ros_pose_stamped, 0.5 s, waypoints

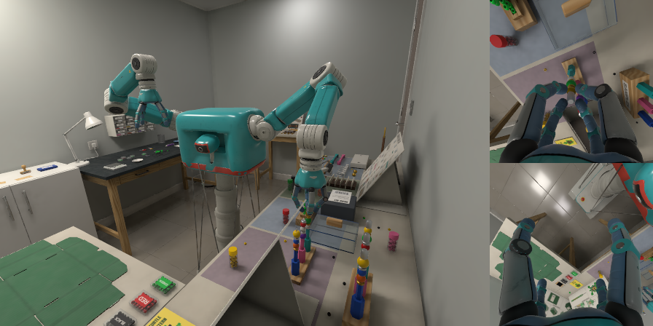R 349 -60 398, 0 0 -100, 0 100 0, 126, tips 0 -73 123, 72 0 123, 0 72 123, -72 0 123. L 323 559 159, 0 -1 -100, -41 91 -1, 22, tips 0 17 123, 17 0 123, 0 -18 124, -18 0 123. Base. Camera 935 734 496, -80 -52 -29, -53 85 -5
right_pose: {position: {x: 0.3493, y: -0.0604, z: 0.3977}, orientation: {x: 0.000, y: -1.000, z: 0.000, w: 0.001}}
right_gripper: {position: 0.1261}
right_thumb: {thumb_x: 0.0000, thumb_y: -0.0726, thumb_z: 0.1232}
right_index: {index_x: 0.0724, index_y: 0.0000, index_z: 0.1233}
right_middle: {middle_x: 0.0000, middle_y: 0.0724, middle_z: 0.1233}
right_ring: {ring_x: -0.0724, ring_y: 0.0000, ring_z: 0.1233}
left_pose: {position: {x: 0.3231, y: 0.5588, z: 0.1591}, orientation: {x: -0.207, y: 0.978, z: -0.003, w: 0.001}}
left_gripper: {position: 0.0215}
left_thumb: {thumb_x: 0.0000, thumb_y: 0.0173, thumb_z: 0.1234}
left_index: {index_x: 0.0172, index_y: 0.0000, index_z: 0.1230}
left_middle: {middle_x: 0.0000, middle_y: -0.0176, middle_z: 0.1237}
left_ring: {ring_x: -0.0176, ring_y: 0.0000, ring_z: 0.1232}
base: {forward: 0.0000, left: 0.0000, turn_left: 0.000}

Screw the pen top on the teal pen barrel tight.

right_pose: {position: {x: 0.3492, y: -0.0603, z: 0.3977}, orientation: {x: 0.000, y: -1.000, z: 0.000, w: 0.000}}
left_pose: {position: {x: 0.3234, y: 0.5591, z: 0.1587}, orientation: {x: -0.556, y: 0.831, z: -0.008, w: 0.002}}
left_gripper: {position: 0.0219}
left_thumb: {thumb_x: 0.0000, thumb_y: 0.0174, thumb_z: 0.1234}
left_index: {index_x: 0.0173, index_y: 0.0000, index_z: 0.1230}
left_middle: {middle_x: 0.0000, middle_y: -0.0178, middle_z: 0.1237}
left_ring: {ring_x: -0.0177, ring_y: 0.0000, ring_z: 0.1232}
